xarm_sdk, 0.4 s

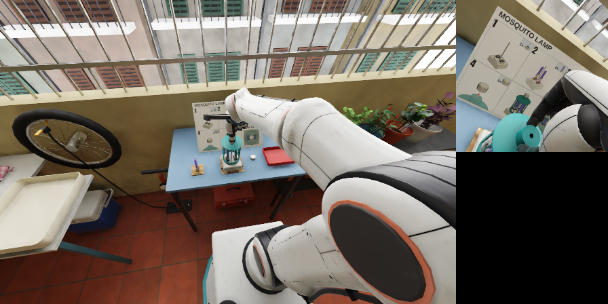R 555 44 1104, 1 0 -100, 99 -15 1, 14, tips 21 40 176, 22 90 178, 9 61 93, -14 58 83, -30 57 75. Base. Head -9 49. Camera 18 145 1615, 65 -10 -75, -15 -99 0
arm.set_servo_cartesian([554.9, 44.1, 1104.0, 179.6, -0.1, 81.6])
arm.set_gripper_position(87)
arm.move_thumb(21.2, 40.4, 176.0)
arm.move_index(21.6, 89.9, 177.5)
arm.move_middle(9.4, 61.4, 93.2)
arm.move_ring(-13.8, 58.0, 82.8)
arm.move_little(-30.5, 57.3, 75.2)
base.move(0.0, 0.0, 0.0)
head.move(-8.6, 48.7)

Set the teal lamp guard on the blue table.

arm.set_servo_cartesian([555.5, 43.8, 1106.2, 179.7, -0.1, 81.6])
arm.set_gripper_position(0)
arm.move_thumb(23.2, 55.4, 172.0)
arm.move_index(24.6, 73.9, 173.5)
arm.move_middle(9.4, 63.8, 88.5)
arm.move_ring(-14.8, 60.2, 80.1)
arm.move_little(-30.7, 59.2, 72.2)
head.move(-8.7, 48.7)
